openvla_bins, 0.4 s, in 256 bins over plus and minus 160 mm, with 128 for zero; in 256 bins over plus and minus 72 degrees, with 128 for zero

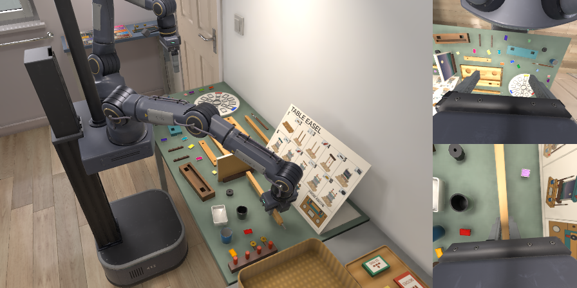R 196 229 1109, -5 60 80, 93 -27 27, 15. L -182 -328 1308, 3 79 62, -41 -55 72, 110. Base. Camera 911, -4 -79 -62

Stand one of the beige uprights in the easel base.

93 114 100 143 107 95 1 128 128 128 128 128 128 255 128 128 128
